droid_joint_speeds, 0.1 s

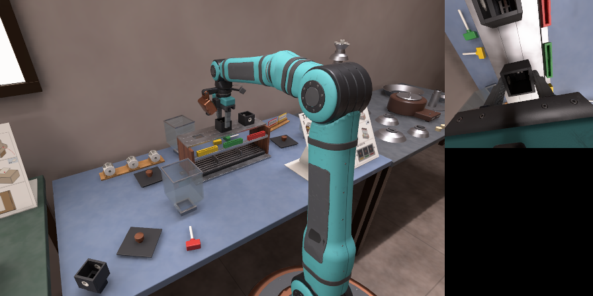R joints 20 6 96 0 78 -96, 675 -227 194, 1 0 -100, -97 25 -1, 54. Base. Camera -47 526 668, 60 -62 -50, -72 -69 -1

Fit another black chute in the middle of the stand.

[0.00, 0.00, 0.00, 0.00, 0.00, 0.00, 0.36, 0.000, 0.000, 0.00]
